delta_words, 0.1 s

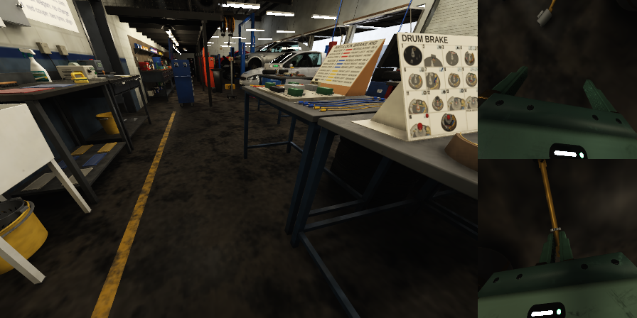R 300 967 -193, 13 98 15, 97 -16 20, 9. L 33 879 46, 52 84 -14, -70 33 -63, 110. Base. Head 14 31. Camera 1048, 0 51 86, 100 0 0

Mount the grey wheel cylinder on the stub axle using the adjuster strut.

R left 1 away 4 tipaway 0 close 9 L right 0 B500500500
